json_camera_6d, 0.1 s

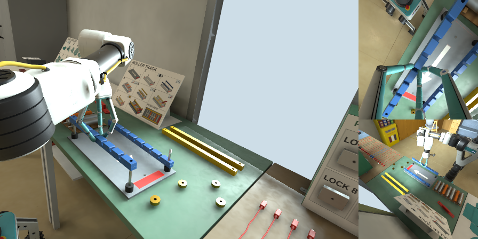R -267 58 679, -12 91 40, 64 -24 73, 9, tips 0 -21 198, 2 6 200, -3 6 195. Base. Camera 453, 16 -91 -38
{"arm": {"position": [-0.267, 0.058, 0.679], "rotation": [-0.762, -0.346, 0.548, 0.636, -0.239, 0.734], "gripper": 0.009, "thumb": [0.000, -0.021, 0.198], "index": [0.002, 0.006, 0.200], "middle": [-0.003, 0.006, 0.195]}, "base": [0.000, 0.000, 0.000]}

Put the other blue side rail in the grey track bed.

{"arm": {"position": [-0.267, 0.060, 0.680], "rotation": [-0.762, -0.346, 0.548, 0.636, -0.238, 0.734], "gripper": 0.040, "thumb": [0.000, 0.013, 0.186], "index": [-0.034, -0.020, 0.175], "middle": [0.025, -0.014, 0.178]}, "base": [0.000, 0.000, 0.000]}
